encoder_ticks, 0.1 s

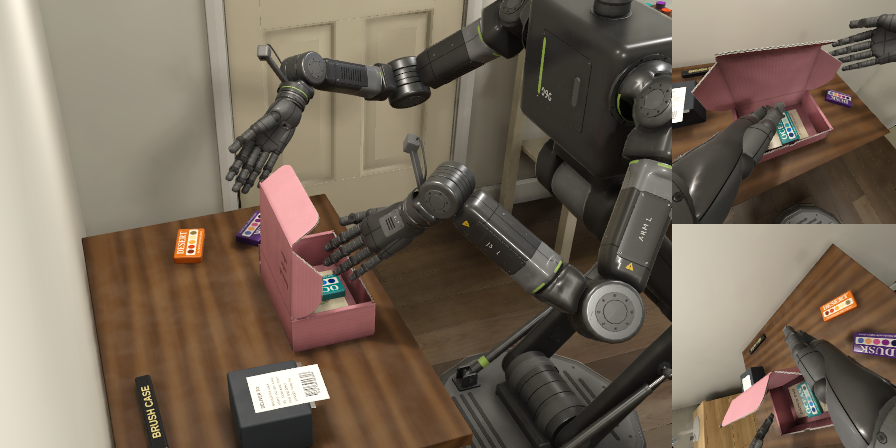R joints 39 36 -24 93 76 -59 90, 575 -141 1001, 12 98 -13, 75 -18 -64, 28, tips 55 104 74, 27 144 97, 4 150 106, -18 145 97, -40 123 85. L joints 34 28 -32 114 52 -84 59, 431 50 915, -28 -57 -77, -96 9 27, 30, tips 56 -104 74, 27 -144 97, 4 -154 102, -18 -144 99, -40 -123 85. Torso joints 300. Base. Camera 896 1161 1772, -26 -78 -57, -95 32 0
2492,2461,1778,3109,2914,1374,3067,28,55,104,74,27,144,97,4,150,106,-18,145,97,-40,123,85,2435,2364,1686,3349,2638,1096,2724,30,56,-104,74,27,-144,97,4,-154,102,-18,-144,99,-40,-123,85,300,0,0,2048

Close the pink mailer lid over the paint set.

2526,2444,1764,3107,2838,1362,3207,28,55,104,74,27,144,97,4,153,102,-18,145,98,-40,123,86,2391,2416,1813,3403,2712,1073,2853,30,56,-104,74,27,-143,97,4,-153,102,-17,-146,96,-40,-122,86,300,0,0,2048
